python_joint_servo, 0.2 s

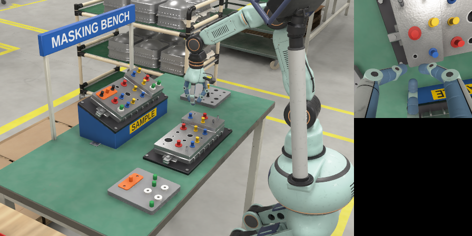R joints -4 5 108 0 56 -43, 406 32 130, 0 1 -100, 68 73 0, 25, tips 0 -20 147, 18 10 147, -17 10 146. Torso joints 169. Base. Camera -379 1573 949, 43 -77 -46, -86 -51 4
arm.servo_j([-0.074, 0.086, 1.889, -0.007, 0.977, -0.748])
arm.gripper.move(0.025)
arm.move_thumb(0.000, -0.020, 0.147)
arm.move_index(0.018, 0.010, 0.147)
arm.move_middle(-0.017, 0.010, 0.146)
torso.move(0.169)
base.move(0.000, 0.000, 0.000)

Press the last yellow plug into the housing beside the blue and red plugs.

arm.servo_j([0.045, 0.120, 1.830, 0.010, 1.006, -0.903])
arm.move_thumb(0.000, -0.021, 0.147)
arm.move_index(0.017, 0.010, 0.147)
arm.move_middle(-0.018, 0.010, 0.147)
